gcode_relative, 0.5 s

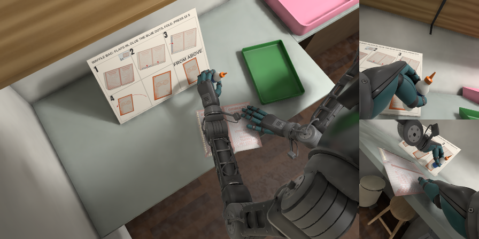R 215 -74 844, 23 0 -97, 97 4 23, 30, tips 55 104 74, 27 144 96, 4 153 102, -18 145 97. L 469 -77 981, 33 -84 -42, -79 -1 -61, 29, tips 15 -20 124, 20 -64 125, 4 -65 125, -12 -64 121. Base. Camera 195 457 2070, 23 -27 -94, -76 -65 0

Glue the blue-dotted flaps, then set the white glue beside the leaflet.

T1 G91 G1 X0.0 Y0.0 Z0.0 A0.0 B0.0 C0.0 S15.0
T2 G91 G1 X-1.9 Y-18.3 Z-14.5 A-15.7 B25.5 C8.4 S14.1
